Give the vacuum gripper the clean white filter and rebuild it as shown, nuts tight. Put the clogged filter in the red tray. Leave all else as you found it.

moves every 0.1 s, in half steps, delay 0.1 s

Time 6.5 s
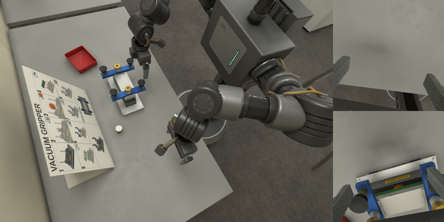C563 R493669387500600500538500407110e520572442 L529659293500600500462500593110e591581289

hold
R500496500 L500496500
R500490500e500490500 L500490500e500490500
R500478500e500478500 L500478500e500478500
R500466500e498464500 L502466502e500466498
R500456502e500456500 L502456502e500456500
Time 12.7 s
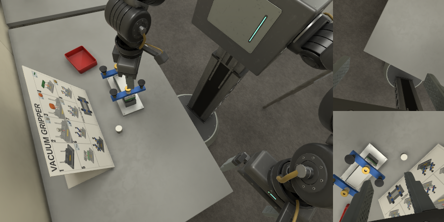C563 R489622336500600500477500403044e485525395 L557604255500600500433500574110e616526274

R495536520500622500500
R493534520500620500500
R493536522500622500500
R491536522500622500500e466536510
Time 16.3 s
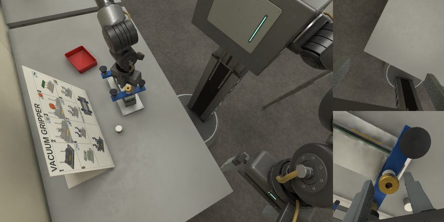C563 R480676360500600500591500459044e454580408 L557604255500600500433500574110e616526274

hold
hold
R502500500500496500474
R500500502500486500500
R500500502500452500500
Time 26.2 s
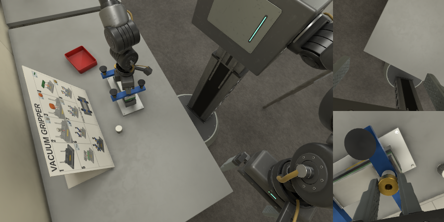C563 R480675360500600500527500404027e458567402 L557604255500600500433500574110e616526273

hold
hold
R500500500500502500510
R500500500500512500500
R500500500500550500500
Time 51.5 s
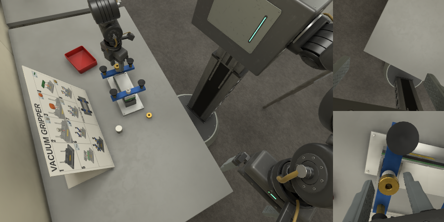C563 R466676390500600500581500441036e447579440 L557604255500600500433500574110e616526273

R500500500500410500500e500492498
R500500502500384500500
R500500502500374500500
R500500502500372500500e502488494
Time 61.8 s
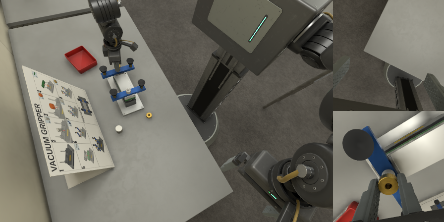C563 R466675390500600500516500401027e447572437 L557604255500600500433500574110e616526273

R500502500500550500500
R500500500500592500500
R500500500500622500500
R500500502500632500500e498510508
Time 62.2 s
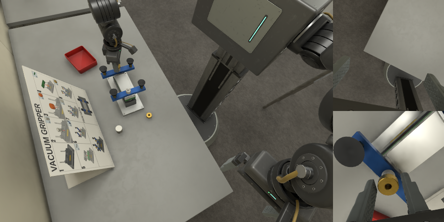C563 R466675390500600500476500403037e447574438 L557604255500600500433500574110e616526273

R500500502500632500500
R500500500500634500500e500506502
R502500500500634500500
R500500500500634500500
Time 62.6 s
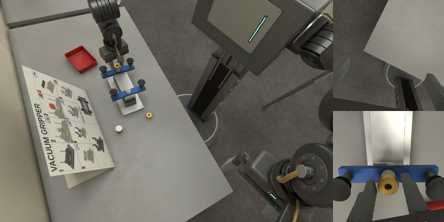C563 R466675390500600500416500447037e447575439 L557604255500600500433500574110e616526273

R500500500500634500500e500508502
R500500500500632500500
R502500500500632502500
R502500500500634502500
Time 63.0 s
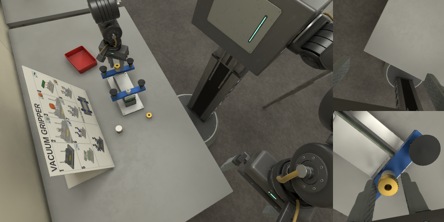C563 R466676390500600500409500542037e447577440 L557604255500600500433500574110e616526273

R500500500500632500500e500508502
R500500500500634500500
R500500502500634500500
R500500502500634500500e500506502
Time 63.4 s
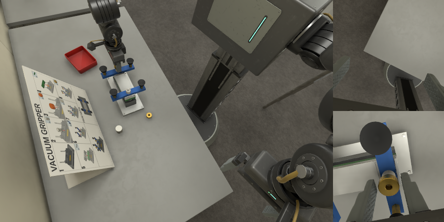C563 R466676390500600500464500593037e447579440 L557604255500600500433500574110e616527273

R500498500500632500500
R500498500500634500500
R500500500500632500500
R500502500500634500500e500510502
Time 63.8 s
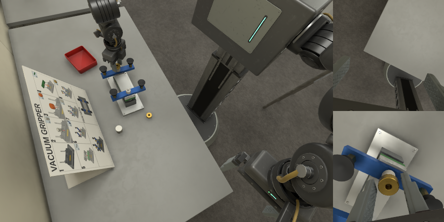C563 R466675390500600500558500581037e446581441 L557604255500600500433500574110e616526273

R500500500500634500500
R500500500500634500500
R500500500500634500500e498508504
R500500500500634500500
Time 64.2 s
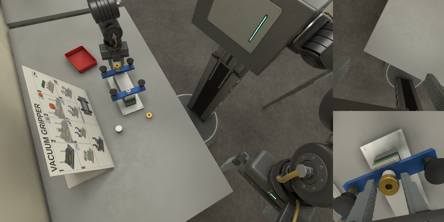C563 R466676390500600500600500506037e446583442 L557604255500600500433500574110e616526273

R502498500500632500500
R502500500500626500500e498506500
R500500500500584500500
R500500500500538500500
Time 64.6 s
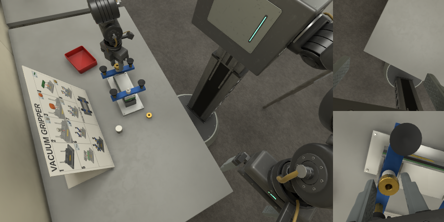C563 R466676390500600500571500429037e446584442 L557604255500600500433500574110e616526273

hold
hold
R500500500
R500500500500498500481
R500500500500496500500
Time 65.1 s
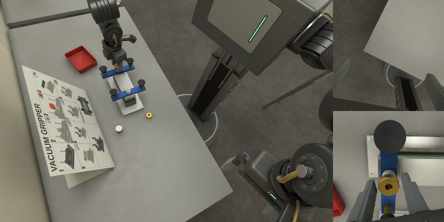C563 R466675390500600500565500424037e446584442 L557604255500600500433500574110e616526273

R500500500500470500500
R500500500500428500500
R500500500500392500500e500488496
R500500500500374500500
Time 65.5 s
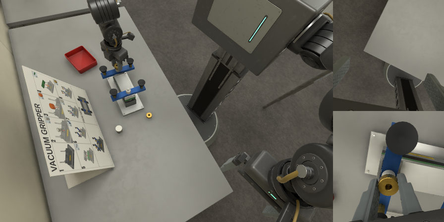C563 R466675390500600500590500455027e446583442 L557604255500600500433500574110e616526273

R500500500500368500500
R500500500500366500500
R500500500500368500500e500492498
R500500500500366500500
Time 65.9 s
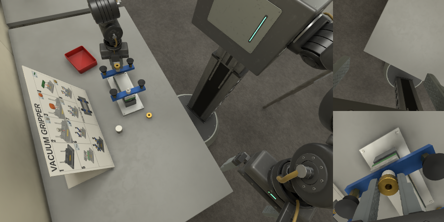C563 R466675390500600500592500540027e446582441 L557604255500600500433500574110e616526273

R500500500500366500500
R500500500500366500500e500488498
R500500500500366500500
R500500500500368500500
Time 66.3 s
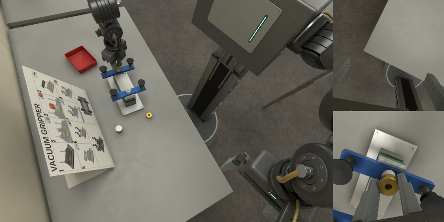C563 R466675390500600500538500593027e446580441 L557604255500600500433500574110e616526273

R500500500500368500500
R500500500500368500500e500488498
R500500500500366500500
R500500500500366500500
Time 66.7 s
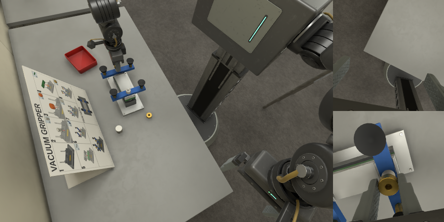C563 R466675390500600500453500588027e447579441 L557604255500600500433500574110e616526273

R500500500500366500500
R500500500500368500500e502486492
R500500500500368500500
R500500500500368500500
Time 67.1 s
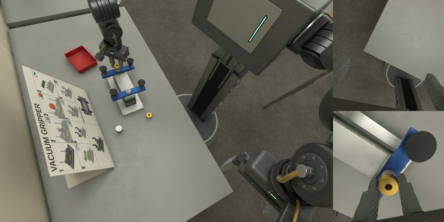C563 R466675390500600500402500520027e447577440 L557604255500600500433500574110e616526273

R500500500500366500500
R500500500500366500500e502490494
R500500500500368500500
R500500500500366500500
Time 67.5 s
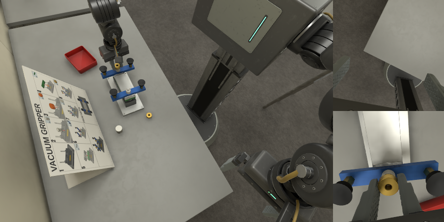C563 R466675390500600500423500437027e447575439 L557604255500600500433500574110e616526273

R500500500500368500500e502490494
R500500500500364500500
R500500500500392500500
R500500500500440500500
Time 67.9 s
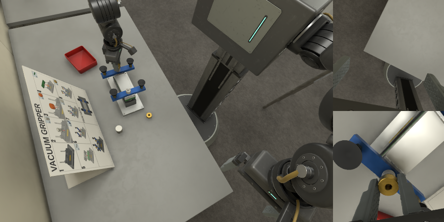C563 R466675390500600500507500400027e447573438 L557604255500600500433500574110e616526273

R500500500500480500500
hold
hold
R500500500500504500510
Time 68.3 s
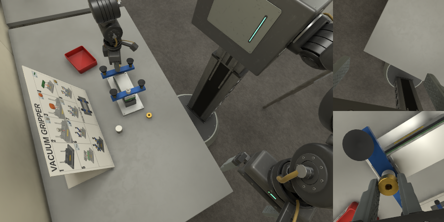C563 R466675390500600500516500401027e447573437 L557604255500600500433500574110e616526273

R500500500500514500500
R500500500500552500500
R500500500500592500500e500504500
R500500500500620500500
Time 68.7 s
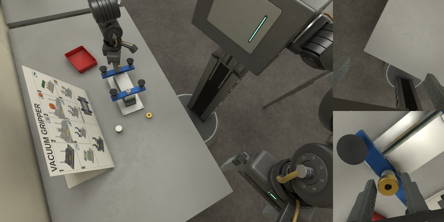C563 R466675390500600500486500401037e447573438 L557604255500600500433500574110e616526273

R500500502500630500500
R500500502500634500500e498510508
R500500500500634500500
R500500500500634500500
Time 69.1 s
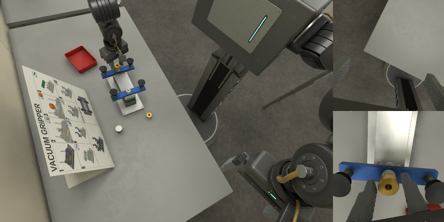C563 R466675390500600500415500447037e447575439 L557604255500600500433500574110e616526273

R500500500500634500500e500508502
R500500500500634500500
R500500500500632502500
R502500500500634500500
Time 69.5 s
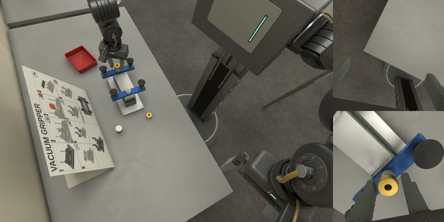C563 R466675390501600500402501521037e447576440 L557604255500600500433500574110e616526273

R502500500500634500500e500504500
R500500500500632500500
R500500500502632500500
R500500500500634500500
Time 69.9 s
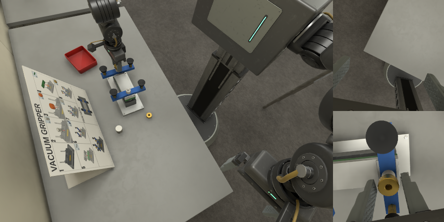C563 R466675390500600500465500594037e447578440 L557604255500600500433500574110e616526273

R500500502500634500500
R500498500500634500500e500504502
R500500502500634500500
R500498498500634500500
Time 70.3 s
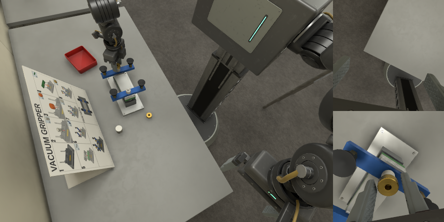C563 R466675390500600500550500587037e446580441 L557604255500600500433500574110e616526273

R500500500500632500500
R500500500500634500500e500506500 Le500500502
R500502502500634500500
R500500500500632500500
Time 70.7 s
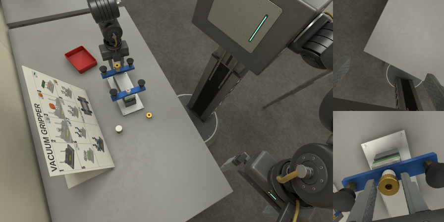C563 R466675390500600500599500517037e446582442 L557604255500600500433500574110e616526273

R500500500500634500500e498506502
R500498500500632500500
R502500500500626500500e500496498 Le500502500
R502500500500584498500
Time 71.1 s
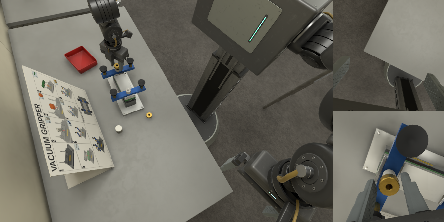C563 R466675390500600500583500444037e446583442 L557604255500600500433500574110e616526273

R500500500500538498500
R500498500500508500500
hold
hold
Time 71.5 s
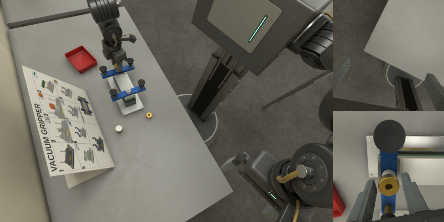C563 R466675390500600500564500424037e446582442 L557604255500600500433500574110e616526273

R500500500500500500500
R500500500500498500481
R500500500500496500500
R500500500500470500500
R500500500500428500500e500494498
